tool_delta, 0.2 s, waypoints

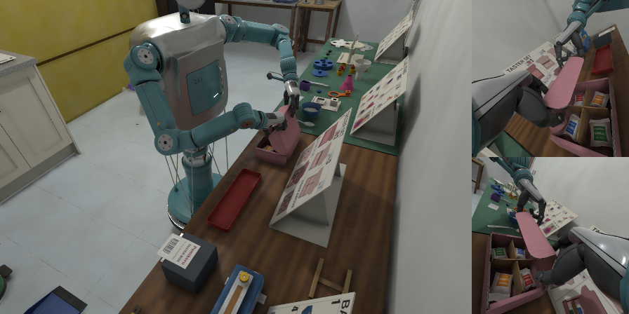R 147 624 880, 23 93 30, 88 -33 34, 29, tips 15 17 124, 15 77 125, 6 44 74. L 217 625 1019, -9 92 -37, -26 33 91, 27, tips 16 -18 124, 15 -77 125, 6 -43 74. Base. Camera 772, -2 65 76, 100 2 0

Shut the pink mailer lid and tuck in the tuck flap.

R508488510490488494499t500500500m500500500 L508511509510488506498t500498500i500500500m500500500 B500500500
